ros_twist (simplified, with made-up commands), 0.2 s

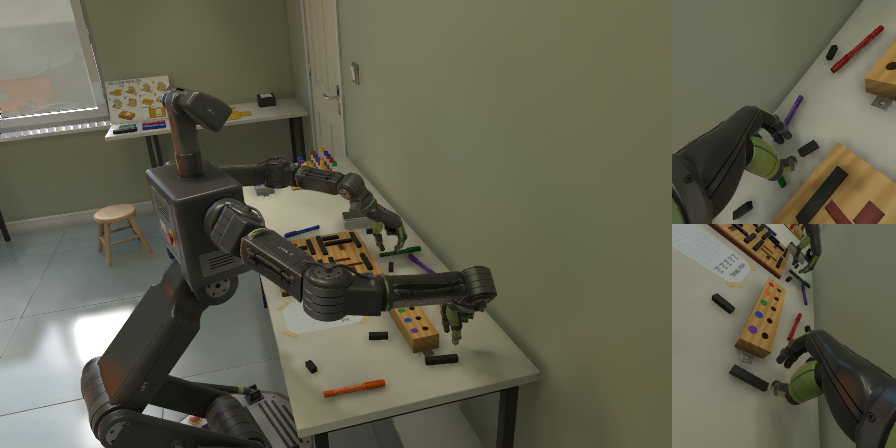R 400 -545 70, 2 3 -100, 47 88 3, 27, tips 14 25 124, 23 68 126, 6 68 126, -10 40 66, -22 39 59. L 541 -113 68, 1 -1 -100, -78 62 -2, 27, tips 15 -26 124, 24 -68 126, 7 -68 126, -10 -40 66, -22 -39 59. Base. Camera -311 -1300 832, 45 79 -42, 85 -52 -7

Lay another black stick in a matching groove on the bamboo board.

right_twist: {linear: {x: -0.007, y: -0.062, z: -0.022}, angular: {x: 0.00, y: 0.00, z: 0.00}}
right_gripper: {position: 0.028}
right_thumb: {thumb_x: 0.000, thumb_y: 0.000, thumb_z: 0.000}
right_index: {index_x: 0.000, index_y: 0.000, index_z: 0.000}
right_middle: {middle_x: 0.000, middle_y: 0.000, middle_z: 0.000}
right_ring: {ring_x: 0.000, ring_y: 0.000, ring_z: 0.000}
right_little: {little_x: 0.000, little_y: 0.000, little_z: 0.000}
left_twist: {linear: {x: 0.000, y: 0.000, z: 0.000}, angular: {x: 0.00, y: 0.00, z: 0.00}}
left_gripper: {position: 0.027}
left_thumb: {thumb_x: 0.000, thumb_y: 0.000, thumb_z: 0.000}
left_index: {index_x: 0.000, index_y: 0.000, index_z: 0.000}
left_middle: {middle_x: 0.000, middle_y: 0.000, middle_z: 0.000}
left_ring: {ring_x: 0.000, ring_y: 0.000, ring_z: 0.000}
left_little: {little_x: 0.000, little_y: 0.000, little_z: 0.000}
cmd_vel: {linear: {x: 0.000, y: 0.000}, angular: {z: 0.00}}
